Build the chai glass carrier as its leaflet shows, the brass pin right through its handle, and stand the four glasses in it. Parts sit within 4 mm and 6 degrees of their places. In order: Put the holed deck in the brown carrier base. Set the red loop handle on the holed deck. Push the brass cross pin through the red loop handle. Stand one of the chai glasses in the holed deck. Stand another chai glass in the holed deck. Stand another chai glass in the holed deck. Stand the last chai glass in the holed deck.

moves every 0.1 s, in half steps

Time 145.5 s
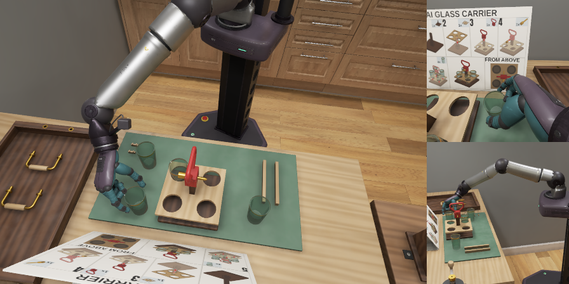C552 R454664325556580479464500407041t515508625i515585626m506544574r490540566l479539560e490578411

R500504503t500503500i500496500
Rt500503500i500495500
Rt500503500
Rt500503500i500495500
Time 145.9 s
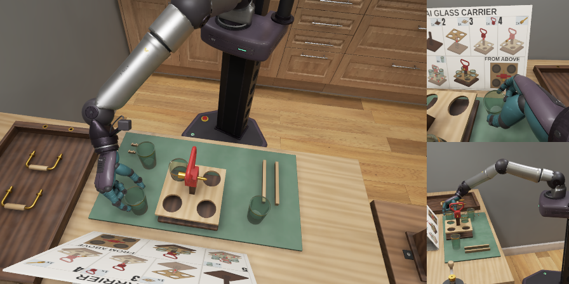C552 R454664325556580479464500407035t515512625i515579626m506544574r490540566l479539560e490579411

Rt500503500i500495500
Rt500504500i500499500
R501488504t500502500i500497500
R501464504t501508499i501491499m500500498r500500498l500501498
R506434501500492500500t501513498i501485497m500500497r500500497l501500497
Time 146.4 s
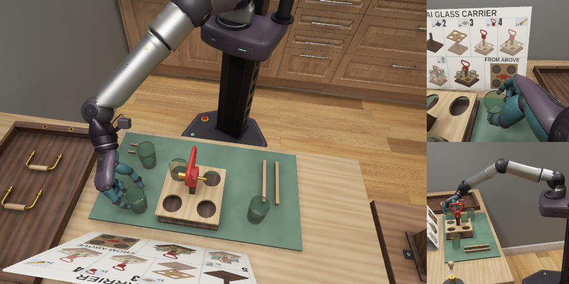C552 R454662325556580479464500407032t515514624i515577626m506544573r490540565l478539559e491578412

R513408498498480501500t501514498i501485497l501501497
R538408494500468500500t501516498i501484497m500500497r500500497l501501497
R576426491500460500500m500500497r500500497
R606448489502456499500m500500497l500500498
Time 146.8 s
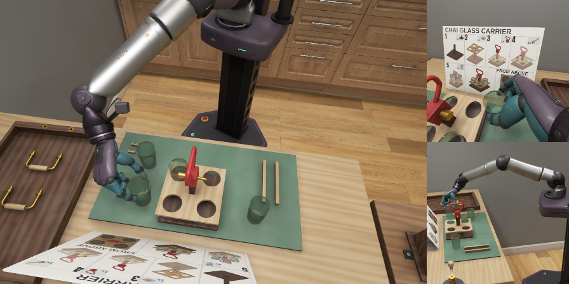C552 R462649324559580489481500402032t514513624i514576625m506544569r490540561l479540555e492573412

R619462487500454500500m500500497r500500497l500500498
R602478490500462500500
R570498493499474498500m500500497r500501497l500501498
R536510498
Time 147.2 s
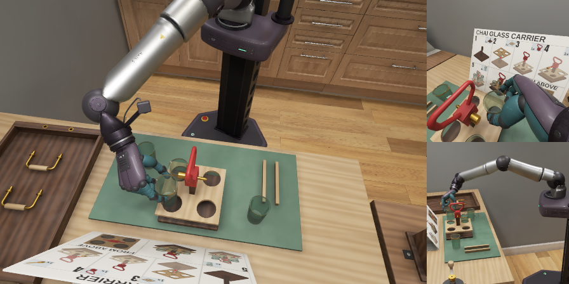C552 R478646322560580501501500400032t514513624i514576625m506544566r490541558l479541553e498572411

R514512502m500500497r500501498l500501498
hold
hold
R500498503500500500500m500501499r499501499l500501499
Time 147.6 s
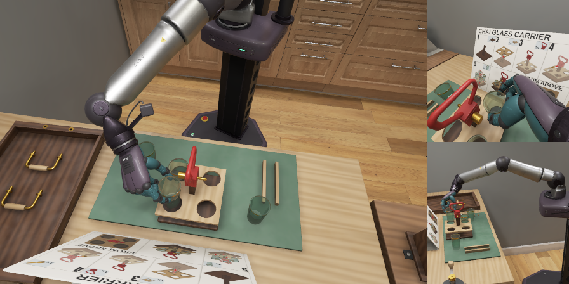C552 R479647323560580501502500400032t514513624i514576625m506544563r490542557l478541551e498573410

hold
hold
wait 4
R498514501500500497500
R497532500502500496500
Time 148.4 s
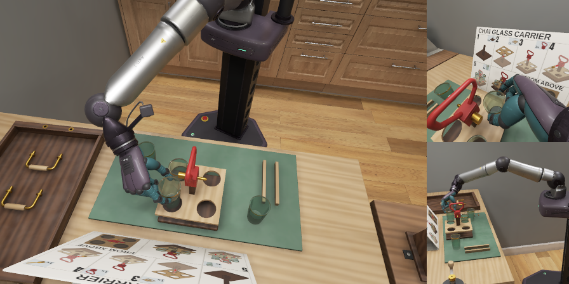C552 R479648322561579502502500400032t514513624i514576625m506545563r490542556l478542551e498573410

R497554500
R498564501500500497500
R500558503
R500544503t500512499i502489499r500501500
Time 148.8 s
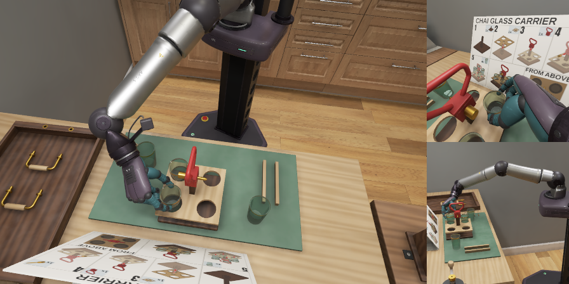C552 R479658322562578503503501400032t514513624i514576625m506545563r490542556l478542551e496580409

R500526503t500504500i501496500
R500514503t500499500i500501500r500499500
Rt500497500i499503500r500499500
Rt501495500i500505500
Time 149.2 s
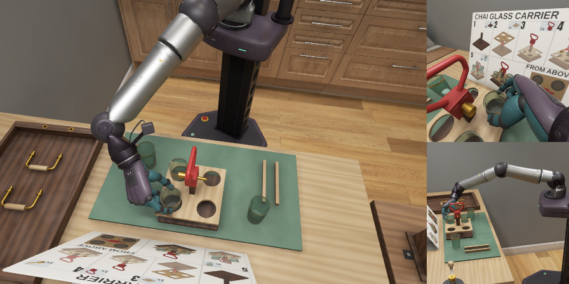C552 R479661322562578502502501400036t514511624i514578625m506545563r490542556l478542551e495583408

Rt501492500i500510500m500499505r500499504l500498503
Rt501496500i501507500m500500506l500499503
Rm500500506r500499507l501498506
Rt500501500m500500506l501499503
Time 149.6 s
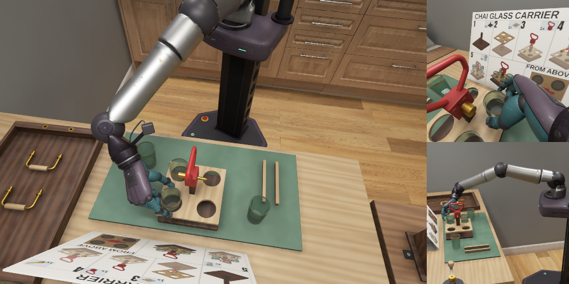C552 R479661322562578502502501400044t515506624i515586626m506545569r490540562l478540555e495583408

R501486502t500501500m500499505r500500504l501498503
R501462502500500503500m500499504r500500502l500499503
R502438503497498510500t500499500i500502500r500500502
R502422506497496522500
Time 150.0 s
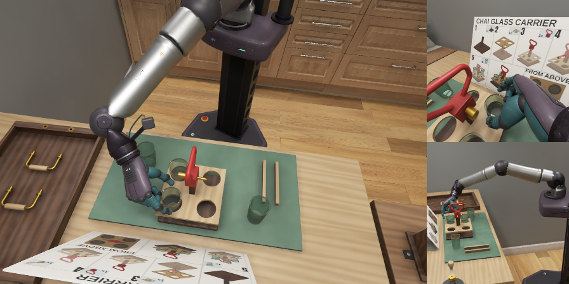C552 R479655322560580502503500400044t515506624i515587626m506544574r490540565l478539559e497579409

R501426512495492534500i500501500
R495442524494492542500
R490468540492490546500
R483486555492490546500
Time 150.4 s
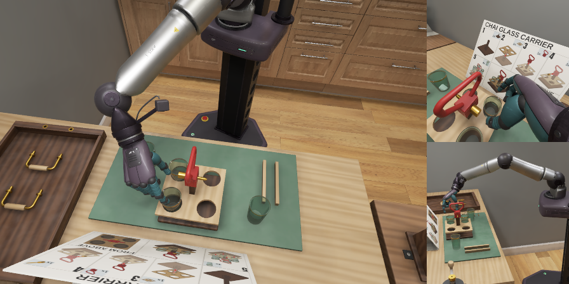C552 R477647326539592501508498400045t515506624i515588626m506544574r490540566l478539559e506566411

R479498563493490548500
R477504567493492548500l501500501
R477506567493492548500
R478506568494490546500e537446530
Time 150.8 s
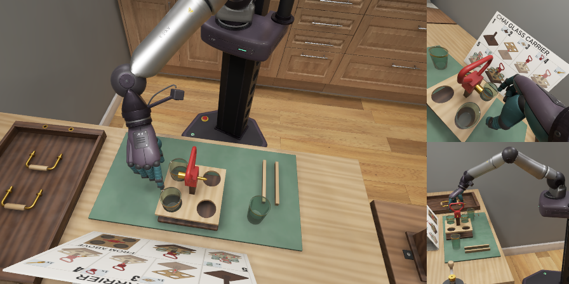C552 R473648336513599498513496401045t515506624i515588626m506544574r490540566l479539560e515555414

R475506568494490546500e533450531
R477506567494490546500
R477508567492492546500
R478508568493490548500
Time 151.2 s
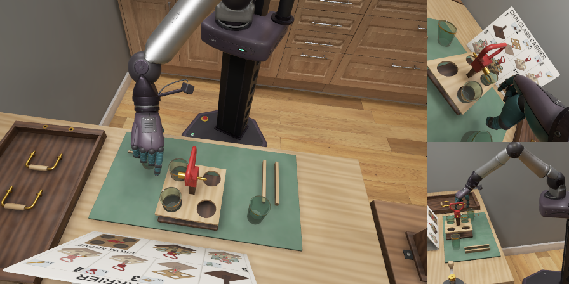C552 R468649346487599493520496402045t515506624i515588626m506544574r490540566l479539560e520547420

R477510569493490548500
R477510569494490546500
R478512568493492545500
R479512565495492544500
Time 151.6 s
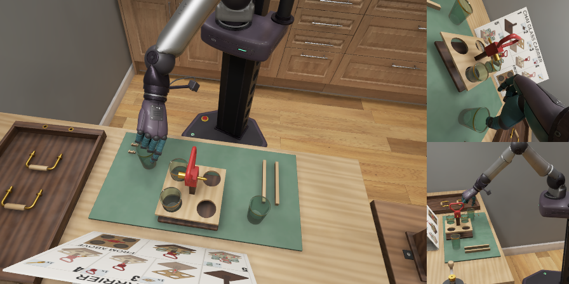C552 R463651357462592488526498403045t515506624i515588626m506544574r490540566l479539560e523541425

R482510556496492538500
R484506542497494530500
R487502527497496520500
R493502515
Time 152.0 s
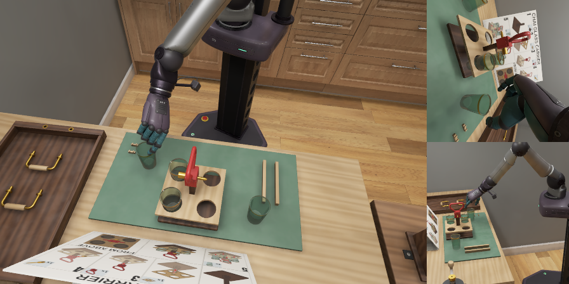C552 R460652363449584485529500404045t515506624i515588626m506544574r490540566l479539560e529542424

R498500507
hold
hold
hold
R500498503
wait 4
R498500504
hold
hold
hold
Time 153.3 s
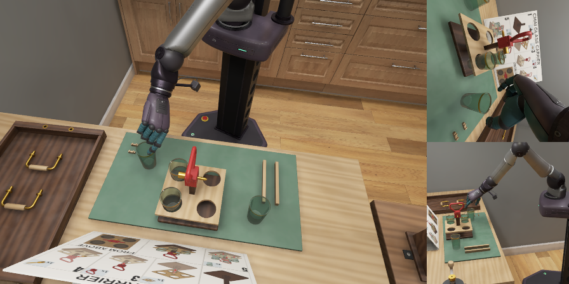C552 R460652364448584484529500404045t515506624i515588626m506544574r490540566l479539560e530542423

R490516500500502500500
R483534497
R482552496
R486556498
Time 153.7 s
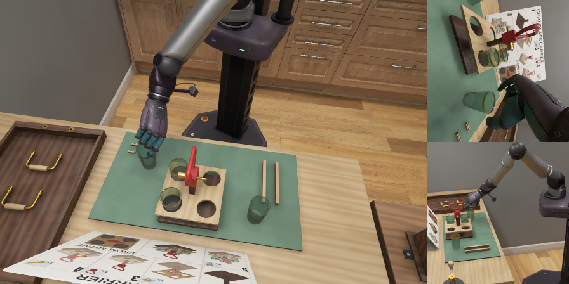C552 R458658363448584485528501404045t515506624i515588626m506544574r490540566l479539560e529546420

R493548500
R495536504t500504500i500496500
R498524504
R500514503t500504500i500496500
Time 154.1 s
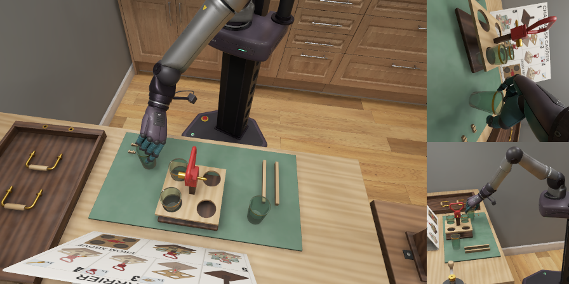C552 R457664363448584485528501404040t515509624i515584626m506544574r490540566l479539560e528552416

Rt500504500i500495500
Ri500495500
Rt500504500i500495500
Rt500503500i500495500
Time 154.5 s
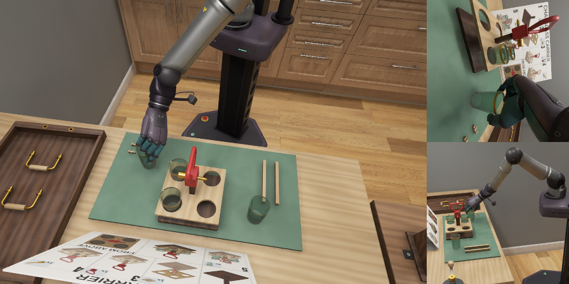C552 R457665363448584485528501404034t515513624i515579626m506544574r490540566l479539560e528553415

Rt500503500i500495500
Rt501500500i500499500
R500486503t501506499i501494499m500500499r500500499l500500499e505494504
R501464504t501511499i501489499m500500497r500500497l500500497
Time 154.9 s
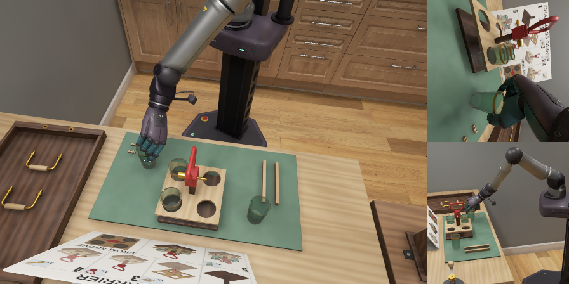C552 R457664363448584485528501404032t515514624i515578625m506544574r490540565l479539559e528553415

R515436507t500515498i501486498l501500497
R538414514m500500497r500500497
R568416522499500498500t500516498i502484497m500500497r500500497l501501497
R600438531i502484497m500500497
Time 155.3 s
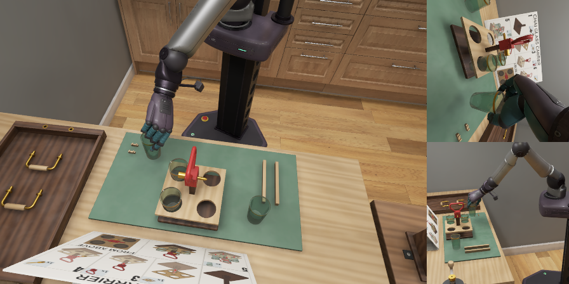C552 R462653365448584485528500404031t515515624i515577625m506544570r490540562l479539556e532542424

R620464531m500500497r500500497l500500498e582452564
R632478527502500499500m500500497r500501497l500500498e591466560
R632484507
R625484477m500500497r500501497l500501498
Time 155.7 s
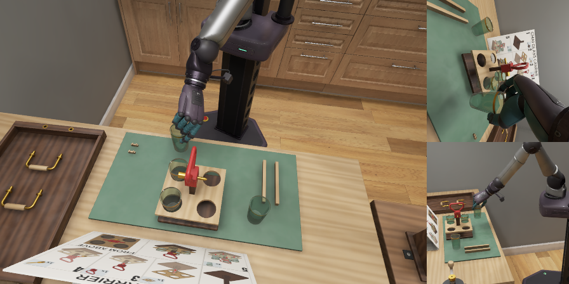C552 R486647368448584485528500404031t515514624i515576625m506544566r490541558l479540553e546535434

R610484444
R592484412502500499500
R576486397m500501498r499501499l500501499
R564486391
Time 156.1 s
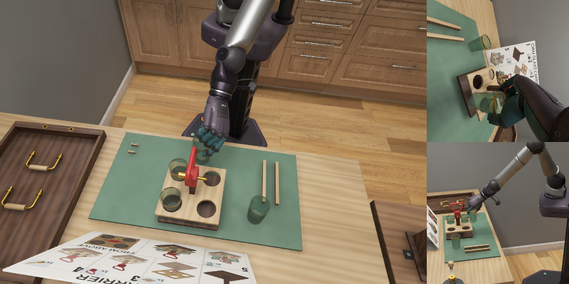C552 R501646354448584486528501404031t515514624i515576625m506544563r490542557l478541552e552535437

R550494409
R532508439499500498500
R516514471
R504512489
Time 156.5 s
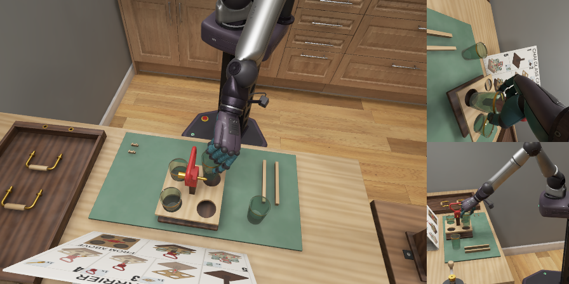C552 R507647343449585486528501404031t515514624i515576625m506545563r490542556l478541551e550538432

hold
hold
hold
hold
hold
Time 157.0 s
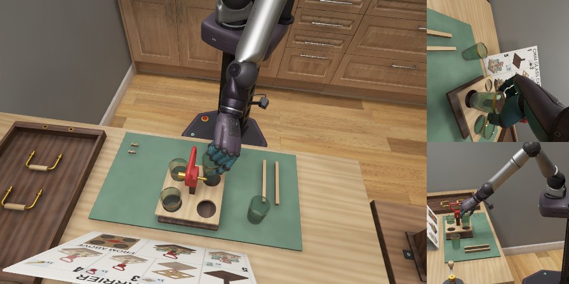C552 R507647343449585486528501404031t515514624i515576625m506545563r490542556l478541551e550539432

hold
R501508502502500499500
R503522500
R502536499
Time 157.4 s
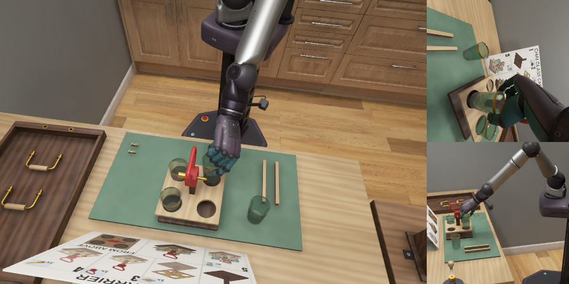C552 R507650343449585487528501404031t515514624i515576625m506545563r490542556l478541551e550539431

R502546499502500499500
R500550500
R500550503
R500542503
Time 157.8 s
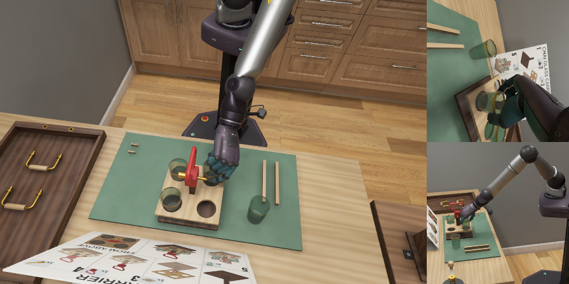C552 R507658342450585487528502404031t515514624i515576625m506545563r490542556l478541551e554546426

R500530503t501512499i501489499r500501499
R500518503t500504500i500496500r500501500
Rt500499500i500501500r500499500
R500504503t500497500i500503500r500499500
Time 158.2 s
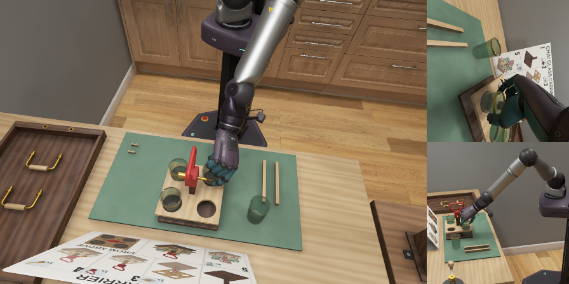C552 R507661342450585487528502404034t515513624i515578626m506545563r490542556l478541551e556550424

Rt500495500i500505500
Rt500492500i500509500m500499505r500500503l500500503
Rt500495500i500507500m500498507r500499504l500499503
Rt500498500i500504500m500498508r500499508l501498506
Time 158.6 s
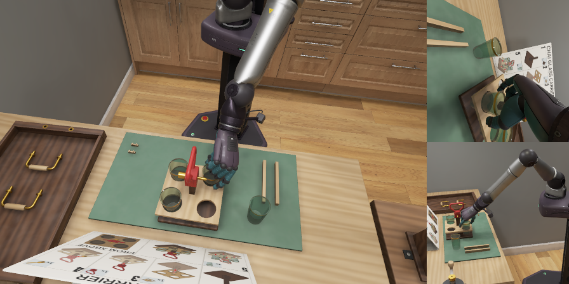C552 R507662342450585487528502404043t515506625i515586626m506543567r490541559l478541553e556550424

Rt500501500m500500506
R500484503m500501504l500500503
R500460503m500501503r500500502l500500502
R506434498498504501500t500499500i500501500
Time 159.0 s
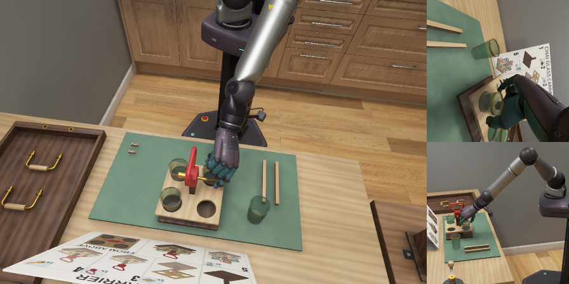C552 R507659342450585487528502404043t515507625i515587626m506543574r490540565l478539558e555548425

R520416490498510504500r500500501
R547428473498516504500l501500501
R579458452498520507500
R601492435498522507500e565548494
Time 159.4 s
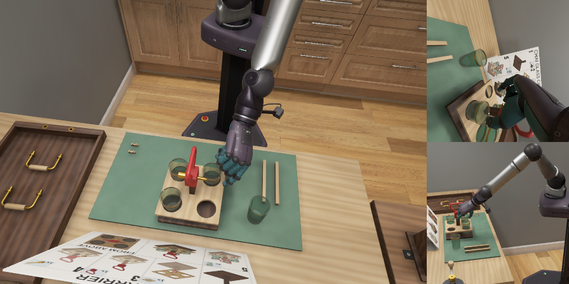C552 R515648337446584491519501402044t515506625i515588626m506543574r490540566l479539559e557543430

R617510426498522507500e570570483
R617514426495520506500e561576478
R614514429495520506500e554580475
R598512440496516505500e541574475
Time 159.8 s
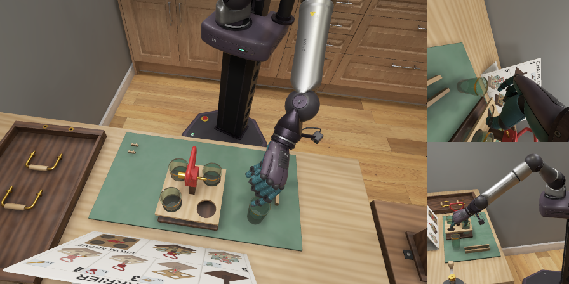C552 R534651324443582496507500400044t515506625i515588626m506543574r490540566l479539559e567555427

R574510455498512504500e529562479
R545506474e517540485
R522502489498504501500e507522492
hold
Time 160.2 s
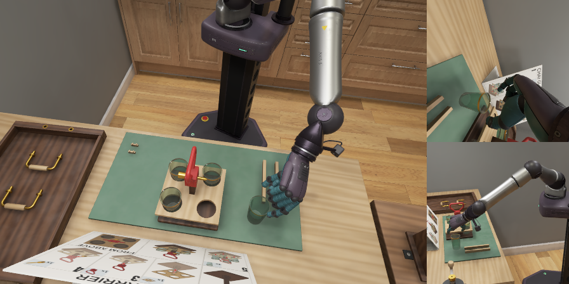C552 R542652320441581498503500400044t515506625i515588626m506544574r490540566l479539559e571562424

hold
hold
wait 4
R490516503
R481534501501500502500
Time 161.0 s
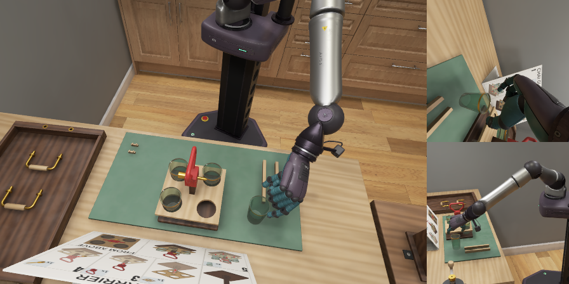C552 R542652319441581498503499400044t515506625i515588626m506543574r490540566l479539559e571563424

R478550501
R483554500
R491548502
R497538502t500504500i500497500
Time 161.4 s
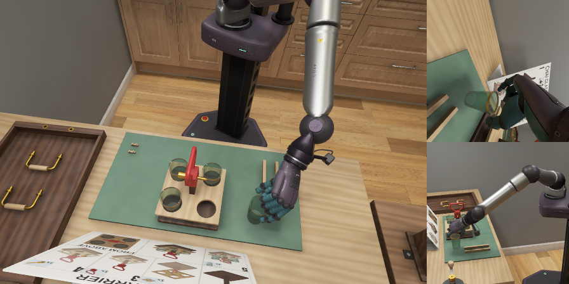C552 R539661319441580499503500400044t515506625i515588626m506543574r490540566l479539559e571569422

R498522501
R500512503t500504500i500497500
R500504503t500504500i500497500
Ri500496500
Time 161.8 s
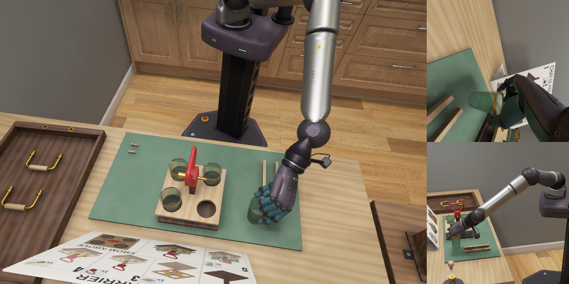C552 R539665319441580499503500400038t515511625i515584626m506544574r490540566l479539559e572571421

Rt500503500
Rt500503500i500496500
Rt500503500i500495500
Rt500504500i500495500
